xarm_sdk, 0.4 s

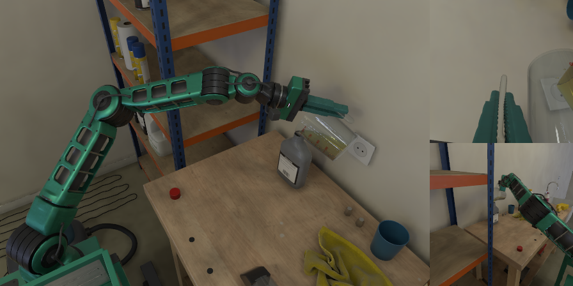R 32 -932 375, -59 -78 -22, 28 5 -96, 9. Camera -424 -280 924, 65 -35 -68, -50 -87 -2
arm.set_servo_cartesian([31.6, -932.5, 374.9, -102.7, 11.0, 140.5])
arm.set_gripper_position(61)

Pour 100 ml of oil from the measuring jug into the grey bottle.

arm.set_servo_cartesian([32.9, -932.2, 378.0, -102.2, 10.6, 140.6])
arm.set_gripper_position(0)
